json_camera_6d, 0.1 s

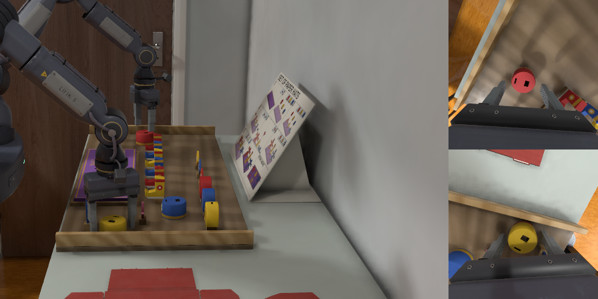R -244 165 1419, -4 95 31, -90 10 -43, 74. L -254 -79 2072, -4 95 30, 60 26 -76, 74. Base. Camera 631, 4 -95 -30
{"right": {"position": [-0.244, 0.165, 1.419], "rotation": [0.439, 0.292, -0.850, -0.897, 0.102, -0.429], "gripper": 0.074}, "left": {"position": [-0.254, -0.079, 2.072], "rotation": [0.802, -0.151, 0.578, 0.596, 0.261, -0.759], "gripper": 0.074}, "base": [0.000, 0.000, 0.000]}

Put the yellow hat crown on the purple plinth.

{"right": {"position": [-0.244, 0.164, 1.418], "rotation": [0.440, 0.291, -0.850, -0.897, 0.103, -0.429], "gripper": 0.052}, "left": {"position": [-0.254, -0.079, 2.072], "rotation": [0.802, -0.150, 0.578, 0.596, 0.261, -0.759], "gripper": 0.074}, "base": [0.000, 0.000, 0.000]}
